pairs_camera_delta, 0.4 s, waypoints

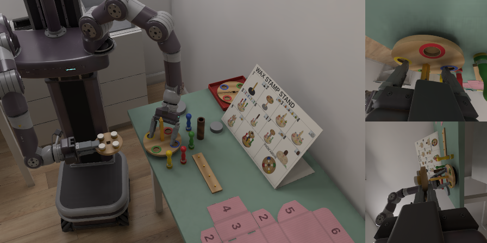R -315 91 1470, 97 -17 17, 0 70 72, 11. L -86 70 1662, -24 95 18, 92 28 -28, 86. Base. Camera 1279, 0 -70 -71

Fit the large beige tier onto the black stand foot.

R: position x=+1 y=+0 z=+0 rotation rx=+0.0 ry=+0.1 rz=-0.1 grip=-11 | L: position x=+0 y=+1 z=+0 rotation rx=+0.1 ry=+0.2 rz=-0.2 grip=+8 | base forward=+0 left=+0 turn_left=+0.0
